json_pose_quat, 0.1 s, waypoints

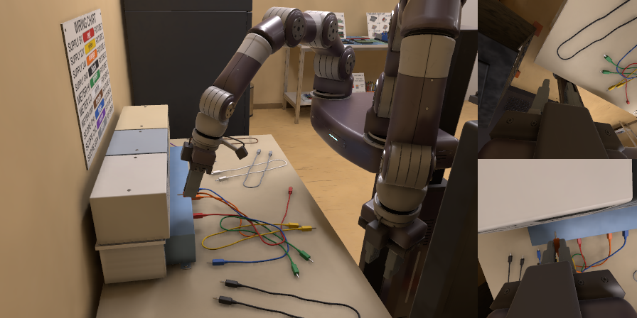R 530 134 957, 30 0 -95, -1 -100 0, 11. L 201 445 956, -10 -18 -98, 41 -90 12, 32. Base. Camera 551 933 1415, -15 -89 -43, -99 16 1
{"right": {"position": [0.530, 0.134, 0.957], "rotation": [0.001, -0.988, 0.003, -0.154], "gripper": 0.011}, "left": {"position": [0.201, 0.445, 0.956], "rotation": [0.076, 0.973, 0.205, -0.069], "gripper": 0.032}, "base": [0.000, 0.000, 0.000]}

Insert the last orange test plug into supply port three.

{"right": {"position": [0.532, 0.134, 0.957], "rotation": [0.002, -0.988, 0.005, -0.155], "gripper": 0.000}, "left": {"position": [0.200, 0.445, 0.956], "rotation": [0.077, 0.974, 0.201, -0.067]}}
